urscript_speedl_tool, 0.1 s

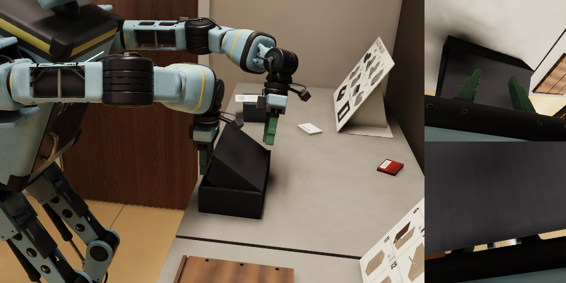R -8 583 1093, 0 100 0, -21 0 -98, 59. L 158 521 1123, -14 93 -33, 1 -33 -94, 49. Base. Camera 669, 1 43 90, 100 -1 0

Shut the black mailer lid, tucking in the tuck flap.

speedl(in_tool([0.000, 0.000, 0.000, 0.00, 0.00, 0.00]), a=5) # right
rq_move(116) # right
speedl(in_tool([-0.153, -0.089, -0.054, -0.09, -0.32, -0.98]), a=5) # left
rq_move(234) # left
set_base([0.000, 0.000, 0.00])
